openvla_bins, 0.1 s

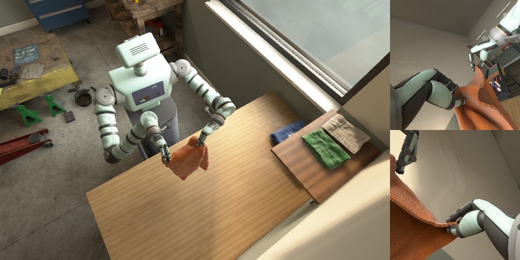R -116 124 877, 31 94 17, 28 9 -96, 0, tips 12 31 105, 21 43 106, 1 42 106. L 21 61 920, -42 83 37, 33 -24 91, 5, tips 15 -26 105, 18 -51 108, 4 -37 97. Base. Camera 1342, 3 -48 -88

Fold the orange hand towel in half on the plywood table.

127 124 121 130 120 137 2 128 128 128 128 128 128 128 128 128 125 129 127 124 127 132 7 128 128 128 128 128 128 128 128 128 128 128 128
